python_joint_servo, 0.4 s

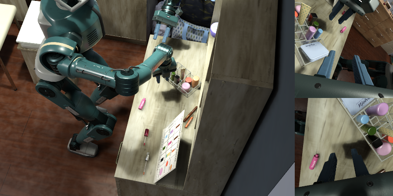R joints 105 21 -119 100 -80 65 -47, 440 -64 99, 1 0 -100, 87 50 1, 32. L joints 53 60 -61 109 -54 61 -36, 393 116 164, -13 -86 -50, -87 -15 48, 37. Torso joints 338. Base. Camera 556 -1139 1722, -9 51 -86, 98 18 1
right.servo_j([1.831, 0.359, -2.070, 1.738, -1.388, 1.132, -0.812])
right.gripper.move(0.032)
left.servo_j([0.917, 1.049, -1.066, 1.901, -0.949, 1.060, -0.622])
left.gripper.move(0.037)
torso.move(0.338)
base.move(0.000, 0.000, 0.000)

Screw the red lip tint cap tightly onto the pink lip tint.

right.servo_j([1.823, 0.617, -2.199, 2.046, -1.607, 1.047, -0.117])
left.servo_j([0.916, 1.048, -1.067, 1.900, -0.950, 1.060, -0.622])
